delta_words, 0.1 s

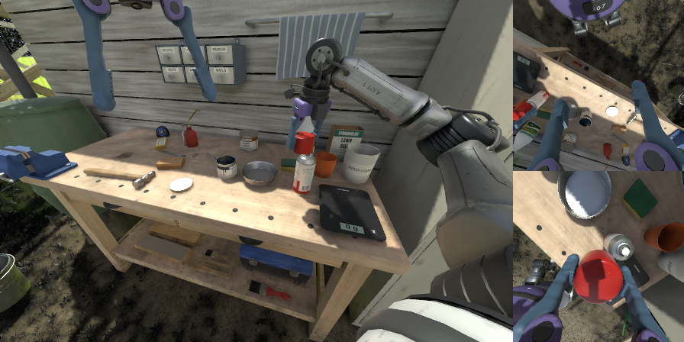R 135 201 467, -5 99 13, 94 0 35, 61. L -115 35 228, 0 100 0, -87 0 -49, 100. Camera 416, 0 54 84, 100 0 0

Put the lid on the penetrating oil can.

R right 28 down 6 away 34 tipaway 0 close 2 L up 1
